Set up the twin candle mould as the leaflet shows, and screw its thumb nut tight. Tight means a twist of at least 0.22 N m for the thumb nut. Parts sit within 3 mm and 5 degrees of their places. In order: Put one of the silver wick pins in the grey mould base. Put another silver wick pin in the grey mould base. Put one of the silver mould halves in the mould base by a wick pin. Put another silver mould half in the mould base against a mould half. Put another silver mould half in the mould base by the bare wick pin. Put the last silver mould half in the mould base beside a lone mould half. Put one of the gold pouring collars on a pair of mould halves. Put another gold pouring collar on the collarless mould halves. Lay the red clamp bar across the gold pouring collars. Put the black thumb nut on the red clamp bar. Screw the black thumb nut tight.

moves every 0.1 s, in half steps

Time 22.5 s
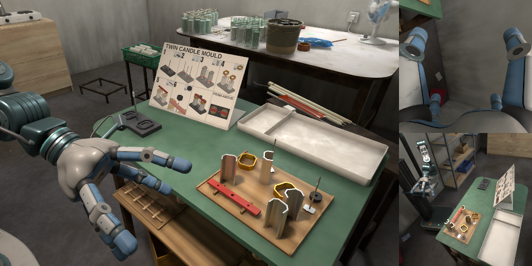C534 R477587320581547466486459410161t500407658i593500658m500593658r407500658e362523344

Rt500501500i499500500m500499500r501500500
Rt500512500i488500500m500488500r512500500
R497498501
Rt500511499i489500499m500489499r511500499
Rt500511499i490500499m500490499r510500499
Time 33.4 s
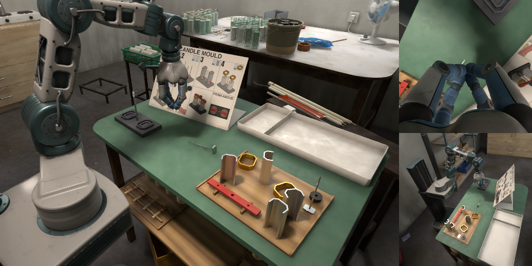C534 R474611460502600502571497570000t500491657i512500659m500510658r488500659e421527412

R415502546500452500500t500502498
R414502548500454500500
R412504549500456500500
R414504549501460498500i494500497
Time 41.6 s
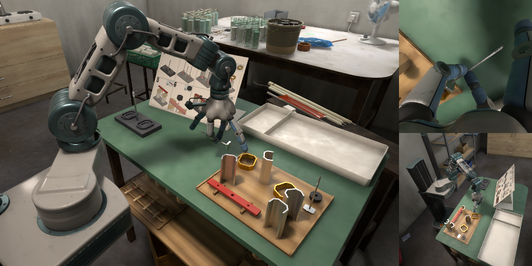C534 R514634439500600500560500580000t500491658i607500651m500510659r393500651e454537414

R515496489
R510498491
R506498496
hold
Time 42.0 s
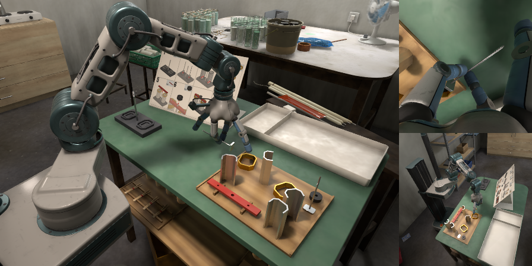C534 R517633437500600500559500580000t500491658i607500651m500510659r393500651e456537414

hold
hold
Rt500505498
Rt500504498i502500499m500492496r498500499
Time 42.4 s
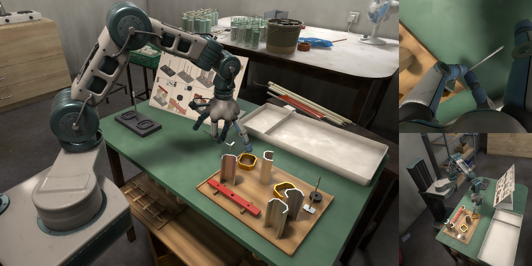C534 R517633437500600500560500580000t500491658i607500651m500510659r393500651e456537414

Ri503500498m500493496r497500498
Ri504500498r496500498
Ri504500497r496500497
Rt500504498i503500498r497500498
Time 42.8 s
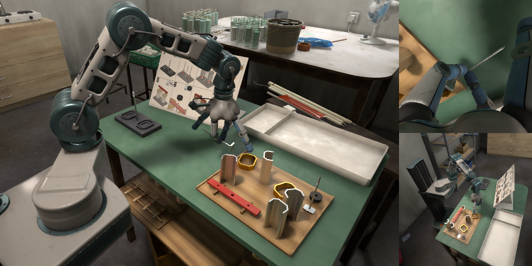C534 R517633437500600500560500580000t500491658i611500648m500510658r389500648e456537414

Ri503500498m500494497r497500498
hold
Ri502500499r498500499
Rt500503498i502500498r499500499
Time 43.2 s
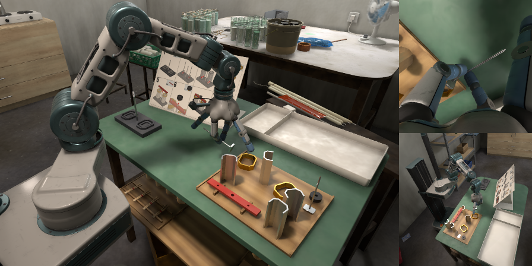C534 R517633437500600500560500580000t500491658i614500646m500510658r386500646e456537414

Ri504500497m500495497r497500497
Rt500503499i505500496r495500496
Rm500495498r495500496
Ri503500497m500497499
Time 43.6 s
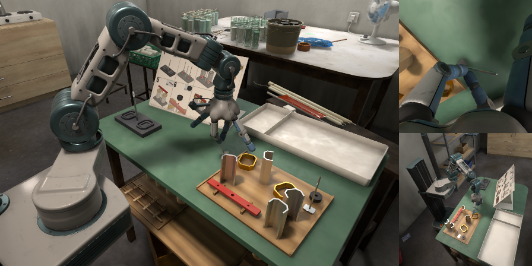C534 R517633437500600500560500580000t500492658i619500643m500508657r381500643e456537414

Ri502500498r498500498
hold
Rr499500499
Ri499500501r499500499
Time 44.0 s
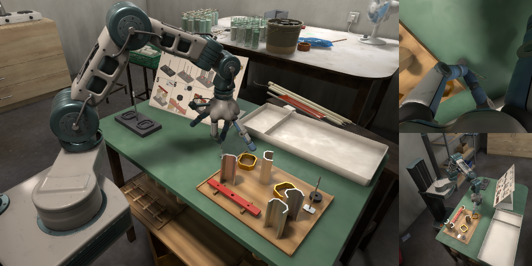C534 R517633437500600500560500580000t500492658i621500641m500508658r379500641e456537414

Ri499500501
Rr499500499
hold
R504498495
R510496491
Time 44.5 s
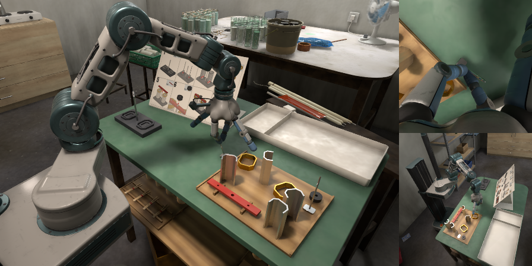C534 R517633436500600500559500580000t500493658i620500642m500508657r379500641e456537414

R515492489
R518490488
R518486488
R518484488
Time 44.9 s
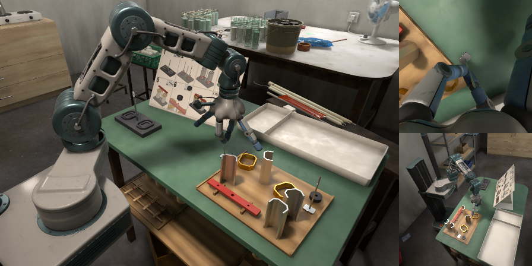C534 R521631434500600500559500580000t500493657i620500642m500507657r378500640e458537413

R515482489
R515482489
R512480492
R509476493e497502497
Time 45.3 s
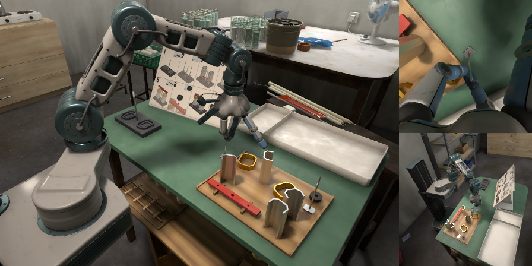C534 R524626432500600500559500580000t500493658i620500642m500507657r378500640e459536412

R507464494
R504452495
R503446499
R500448500
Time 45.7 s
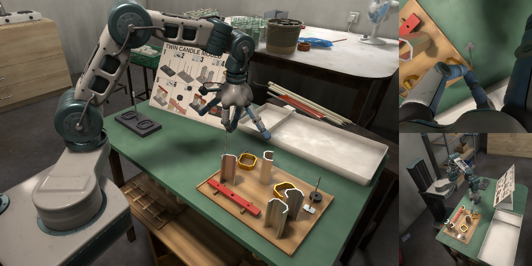C534 R524616431500600500559500580000t500492658i620500642m500508658r378500640e457535411

R500458500
R500472500
R502486501
hold
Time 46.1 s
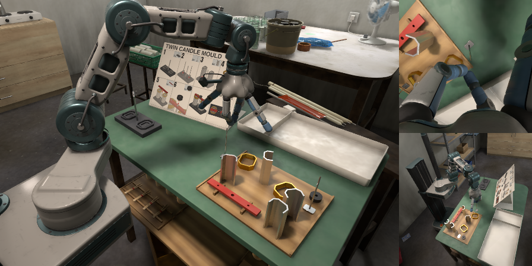C534 R525611431500600500560500580000t500492658i620500642m500508658r378500640e457533410

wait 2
Rt500498501i499500501m500502501r501500501
Rt500482506i493500505m500521507r508500506
Rt500450507i484500511m500553508r515500511
Rt500434502i478500513m500570502r523500514
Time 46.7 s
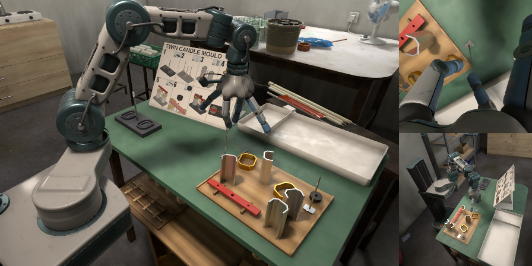C534 R525611431500600500560500580037t500472664i613500647m500528664r385500646e457533410

Rt500439495i480500511m500565494r521500512
Ri487500506m500541491
Rt500480494m500521493
Rr503500501
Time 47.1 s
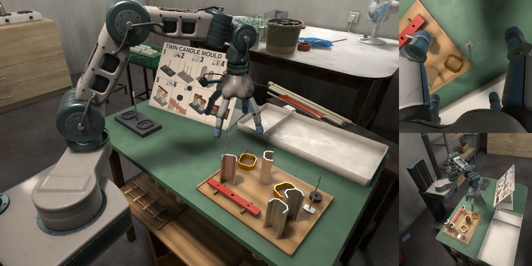C534 R525611431500600500560500580161t500411659i594500657m500591659r405500657e457533410

hold
R500502500500496500500t500510499i488500500m500489499r513500500
R497502501500488500500t500512500
R497502503500478500500t500511500i489500500m500489500r511500500
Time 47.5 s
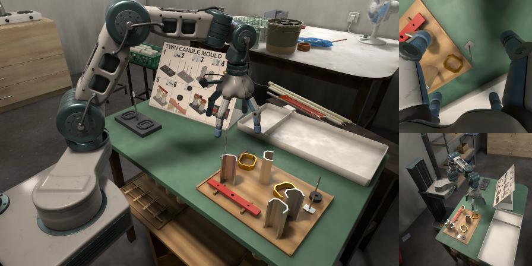C534 R524612431500600500556500583150t500416658i585500658m500585658r415500658e457533410

R497502503500468500500t500511499i489500499m500489499r510500499
R497504503500460500500t500511500i489500500m500488500r511500500
R497506503500454500500t500511500i489500500m500489500r511500500
R494506504500456500500t500512500i488500500m500488500r511500500
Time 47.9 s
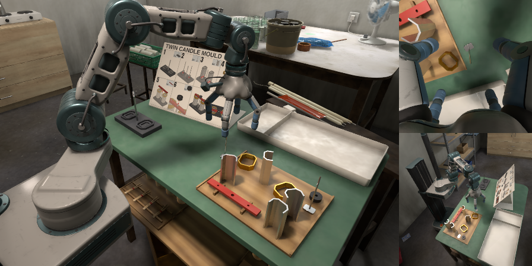C534 R524612432500600500531500595124t500429658i572500658m500572658r427500658e456533410

R494506504500462500500t500511500i489500500m500488500r511500500
R493508506500474500500t500511500i489500500m500488500r511500500
R490512509t500512500i489500500m500488500r511500500
R488510508t500512500i488500500m500488500r511500500
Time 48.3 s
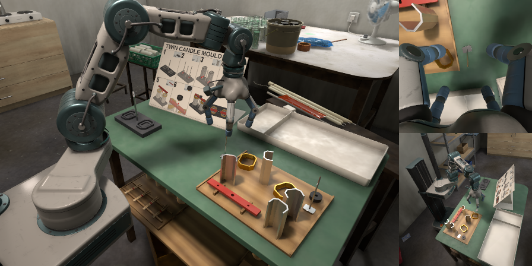C534 R522614433500600500512500599096t500444658i559500658m500558658r440500658e456533411

R494506504t500512500i488500500m500488500r512500500
Rt500512500i488500500m500488500r512500500
R500500500t500513500i488500500m500488500r512500500
Rt500513500i487500500m500487500r513500500
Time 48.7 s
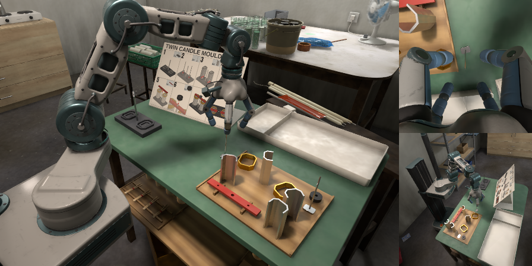C534 R521615434500600500512500599066t500459658i545500658m500544658r454500658e455533411

Rt500513500i487500500m500487500r513500500
Rt500513500i487500500m500487500r513500500
Rt500512500i487500500m500487500r513500500
Rt500506500i487500500m500487500r513500500
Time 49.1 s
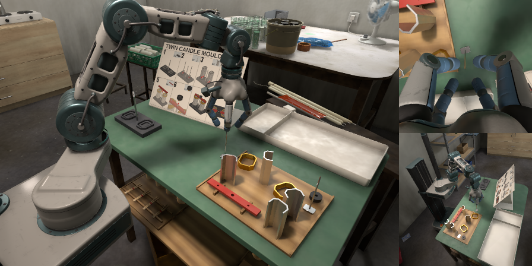C534 R521615434500600500512500599035t500476658i530500658m500529658r469500658e455533411

Rt500504500i494500500m500494500r507500500
Ri494500499m500495499r507500499
Rt500504498i496500498m500496498r504500498
Rt500507497i490500496m500490496r510500496
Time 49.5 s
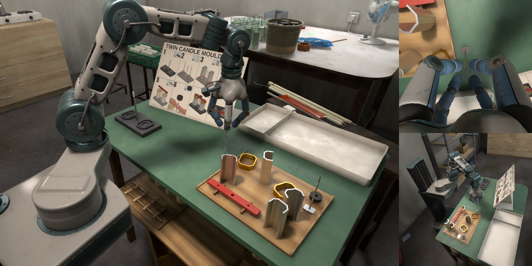C534 R521615434500600500512500599022t500480658i521500657m500521657r478500657e455533411

R500508500t500501500i499500500m500499500r502500500
R500518500t500498501i501500501
R502530501r497500502
R500536500
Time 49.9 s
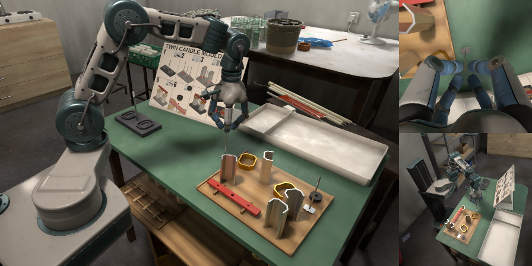C534 R521619434500600500512500599019t500481657i519500657m500519657r481500657e456534411

R500534500
R500526500
R500516500
R500508500
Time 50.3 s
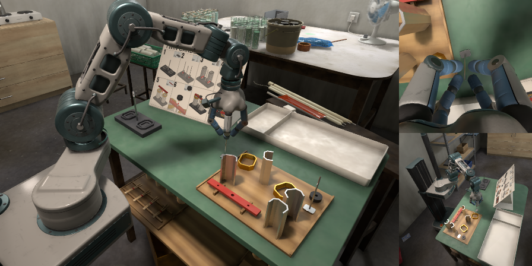C534 R521624434500600500512500599020t500480657i520500657m500520657r480500657e457535412

hold
Rt500501500r501500500
Rt500505500i496500500m500496500r505500500
hold
Rt500505500i496500500m500496500r505500500
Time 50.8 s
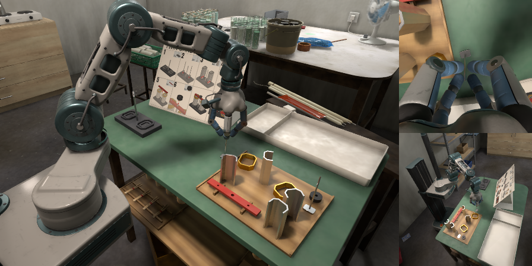C534 R521625434500600500512500599014t500484657i517500657m500517657r484500658e457535412

Rt500505500i496500500m500496500r505500500
Rt500505500i496500500m500496500r505500500
Rt500505500i496500500m500496500r505500500
Rt500505500i496500500m500496500r506500500
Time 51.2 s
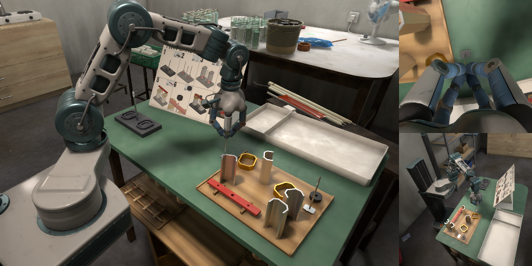C534 R521625434500600500512500599005t500489658i513500657m500513657r488500658e457535412

Rt500506499i495500500m500495500r506500499
Rt500505499i494500500m500495500r506500499
Rt500501499i496500499m500499499r502500499
R500494500t500506496i492500495m500491495r509500495
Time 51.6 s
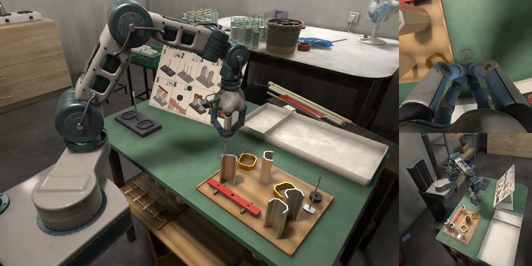C534 R521625434500600500512500599001t500492658i511500659m500511659r491500659e457535412

R500484500t500511493i485500490m500484490r517500490
R500474500t500510494i486500491m500485491r516500490
R500466500t500509495r514500491
R500466500r514500492e490498498
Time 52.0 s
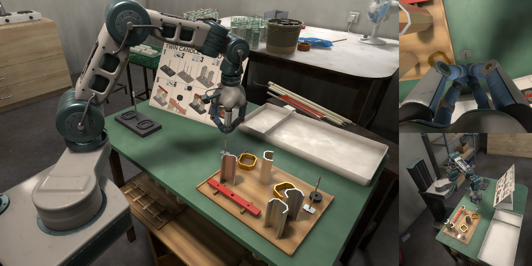C534 R521620434500600500512500599000t500493657i511500657m500511657r493500657e456534412

R500472500e492500499
R500482500i485500492m500485492
hold
Rt500509495i485500491m500484491r515500491
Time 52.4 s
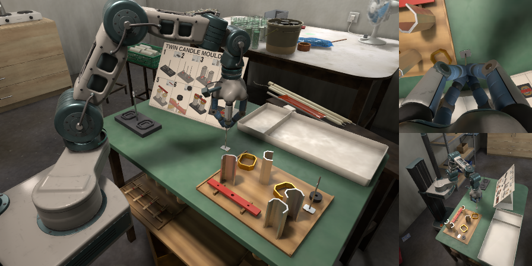C534 R521616434500600500512500599000t500493657i511500657m500511657r493500657e455533411

Ri484500491
Rt500510495m500483490
R497498501500498500500i483500490r516500490
R486490507500494500500m500482489
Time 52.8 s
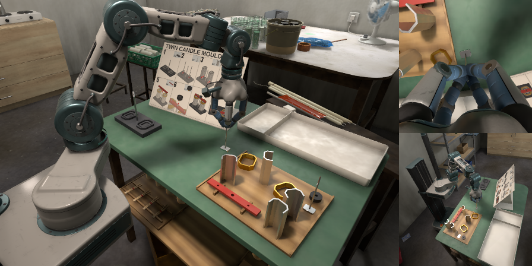C534 R521616434500600500512500599000t500493657i510500657m500511657r493500657e455533411

R472484517500486500500r517500490
R452486528500478500500t500510494i482501489m500481488
R438490538500472500500t500511494r517501489
R424494545499464502500i481501489
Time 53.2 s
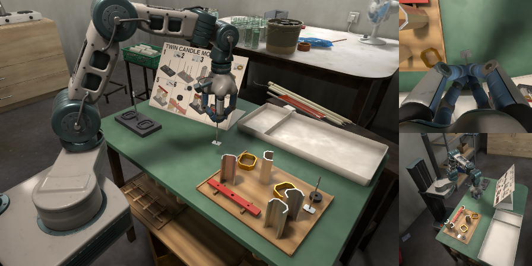C534 R512613439500600500497500600000t500493657i510500657m500510657r493500657e447531412

R418496549499456502500i481501488m500480488r518501489
R419498552499454502500i481501488r518501489
R420498550501452503500t500511493i480501487r518501488
R422500549501452503500
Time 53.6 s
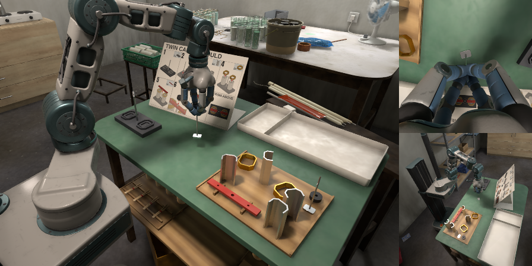C534 R495612450499600500465500594000t500493657i510500657m500510657r493500657e436528413

R423498547502450501500t500513493i481501488r519500488
R423498547499450502500i481501489
R423498547499452502500i481501489
R425500548501452503500t500513492i481501488e461502506
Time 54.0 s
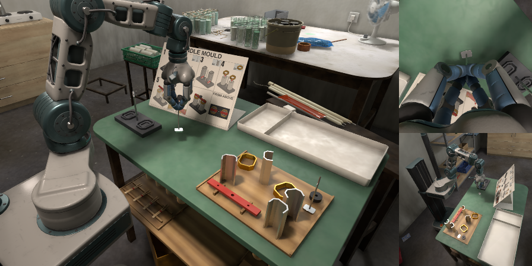C534 R478612460498600499434500575000t500494657i510500657m500510657r493500657e428527414

R423500547501452503500i481501488
R419500547502452501500i481501488
R418500549502454501500i481501488
R418500549501456503500t500511494i484501491m500483490r516500490
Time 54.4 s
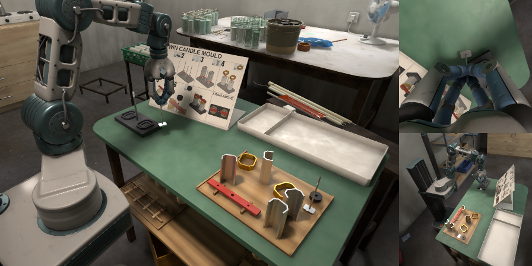C534 R461612470498600499412498547000t500493657i510500657m500510657r493500657e420527416

R420502550501460503500t500509495i487501493m500485492r514500492
R428506545502468501500t500509495i486501492m500484491r514500491
R443510535502478501500i486501492m500485491r513500492
R463514522502488501500i486501492
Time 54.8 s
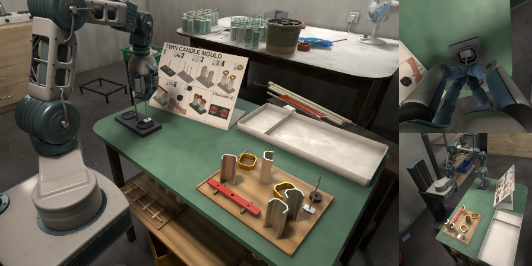C534 R446613479497600499403498525000t500494657i511500657m500511657r493500657e415528419

R482516512i485501492m500484491r515500492
R494512504t500509495i486501492m500485491r514500492
Ri486501492r513500492
Ri485501491m500484491r514500491
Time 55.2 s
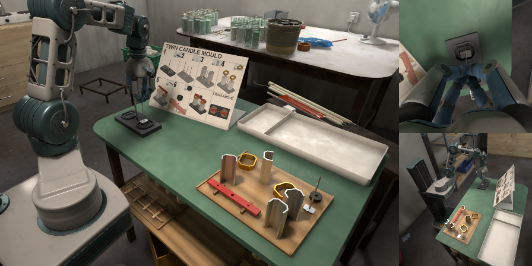C534 R444616481497600500403497523000t500494657i511500658m500511657r494500657e415529420

Ri486501492m500485492r513500492
Ri486501492r514500492
R500502500i485501492m500484491r515500492
R501506503498500499500i486501493m500485492r514500492
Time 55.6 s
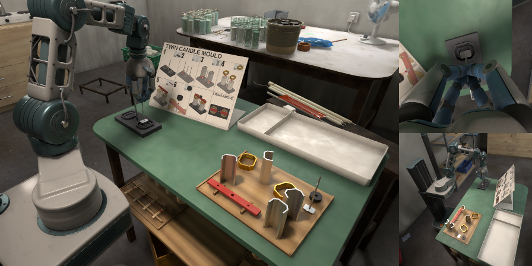C534 R444616481497600500403497523000t500493657i511500657m500511657r493500657e415529420

R501510503i486501492m500485491
R501510503497500497500i486501492
R501510503i486501492
R499510502i486501492
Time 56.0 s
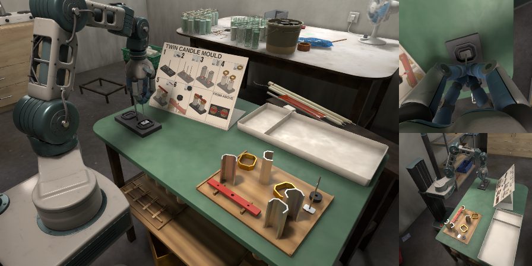C534 R444618481499600498403499523000t500494657i511500658m500511657r494500657e415530421

R502512501i486501492
R500512500i485501491m500484491r515500491
R500508500i486501492m500485492r513500492
Ri485501491m500484491r514500491
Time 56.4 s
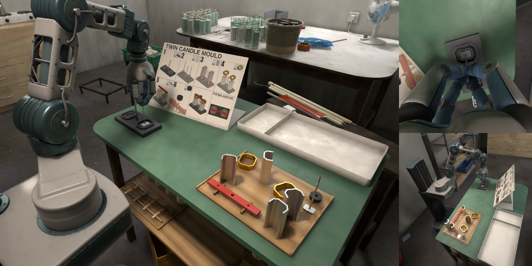C534 R444620482499600498403499523000t500494657i511500657m500511657r494500657e415530422

R500500500t500511493i482501489m500482489r517500489
Ri482501489
Ri483501490
Ri483501490
Rt500511494i483502490
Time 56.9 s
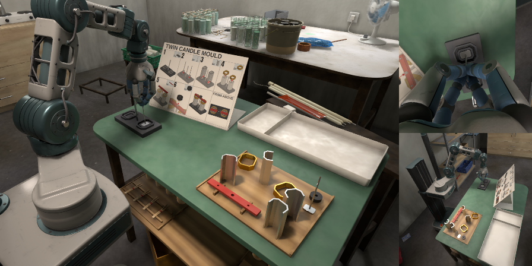C534 R444620482499600498403499523000t500494656i511500657m500510657r494500657e415530422

Ri483502490
R500496500t500509496i486502493m500486492r513500493
R500490500i486502492
R500484500i486502492r514500492
R500480500i486502492
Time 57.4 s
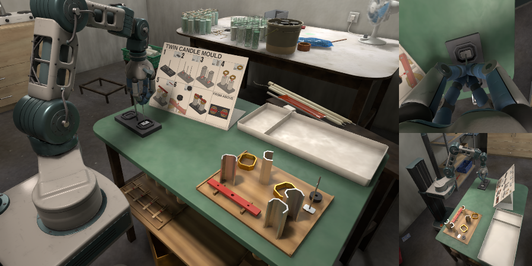C534 R444618482499600498403499523000t500493657i511500658m500511657r493500657e415529422

R500484500i486502492
R500492500i486502492
Ri486502492
Ri486502492
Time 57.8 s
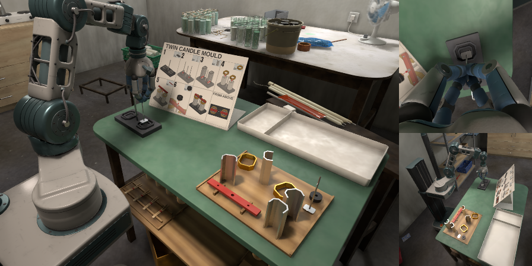C534 R444616482499600498403499523000t500493658i511500658m500511657r493500657e415529421

Ri486502492
Ri486502492
R500502500i486502492
R500508500499500497500i486502492
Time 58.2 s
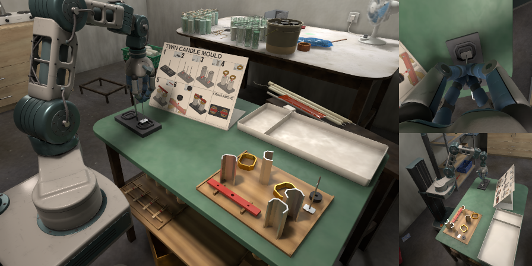C534 R444616482499600498403499523000t500493658i511500658m500511657r493500657e415529421

R499512502498500495500i486502492
R499512502498500495500i486502492
R500510500t500510494i485502491m500484491r515500491
R500510500t500509494i486502492m500486492r513500492
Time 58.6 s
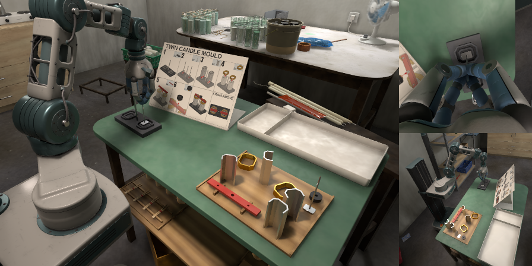C534 R444619482501600497403502523000t500493657i511500658m500511657r494500657e414530422

R500514500i486502492r514500492
R500500500t500511493i483502490m500483490r516500490
Ri482502490r517500490
Ri482502490
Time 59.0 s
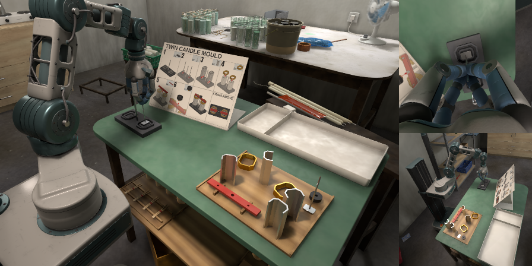C534 R444619482502600497403502523000t500493657i511500657m500510657r494500657e414530422

Ri482502490
Ri482502489r517500489
Ri482502489
Rt500510495i484502491m500486492r514500491
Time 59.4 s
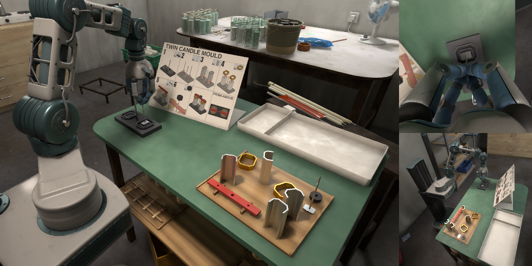C534 R444619482501600497403502523000t500493657i511500658m500510657r494500657e414530422

R502496501t500509495i486502492m500487493r513500492
R500492500i485502492
R500488500t500509495i485502492
R500488500i485502492
